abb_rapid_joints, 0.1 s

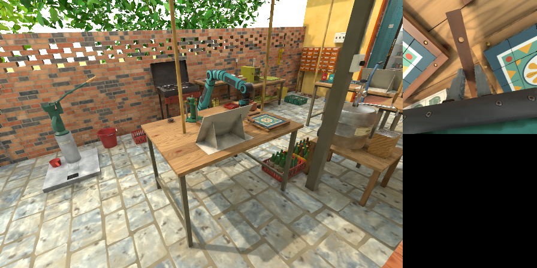R joints 100 27 72 0 81 13, -93 -851 101, 0 0 -100, 92 -39 0, 19. Base. Camera -1317 -1858 697, 52 72 -45, 79 -61 -5
MoveAbsJ [100.2,27.2,71.6,-0.1,80.8,13.0], vmax, fine, tool0;
g_MoveTo 18.8;
Set_base [0.0,0.0,0.0];

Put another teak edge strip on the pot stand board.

MoveAbsJ [99.0,34.6,62.1,0.0,82.7,2.7], vmax, fine, tool0;
g_MoveTo 10.1;
Set_base [0.1,-0.1,0.0];
